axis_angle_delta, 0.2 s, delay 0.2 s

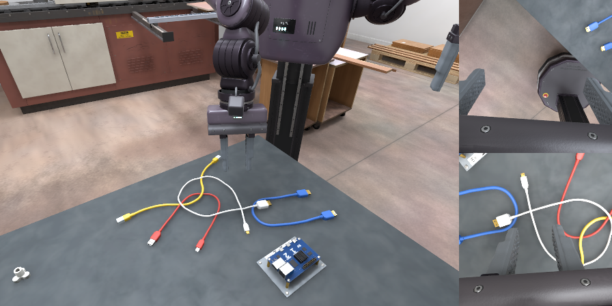R 590 -42 125, 19 9 -98, 36 -93 -2, 36. L 523 327 315, 0 0 -100, 0 -100 0, 110. Camera 1029 74 480, -78 -23 -58, -30 95 1

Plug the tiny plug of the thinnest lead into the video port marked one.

right position: 3.4 3.0 -5.9; rotation: 0.16 -0.52 0.84 8.9; gripper: 3.2
left position: 0.0 0.0 0.0
